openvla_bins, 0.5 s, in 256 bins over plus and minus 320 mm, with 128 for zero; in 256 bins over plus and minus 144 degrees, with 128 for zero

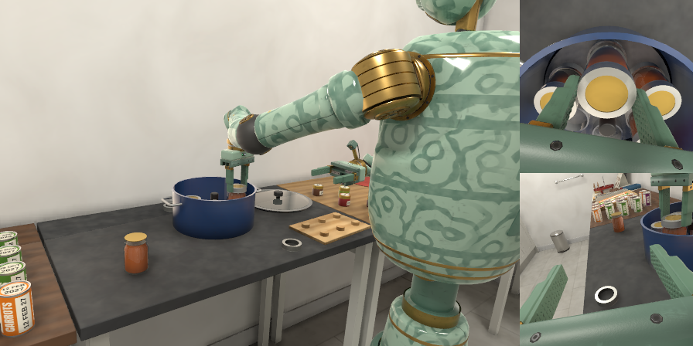R 206 10 1169, -83 16 -53, -55 -23 80, 90. L -72 42 1185, -4 97 24, -60 17 -78, 57. Base. Camera 479, 6 -97 -25

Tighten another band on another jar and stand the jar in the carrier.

128 128 128 128 128 128 209 128 133 130 128 128 129 110 128 128 128
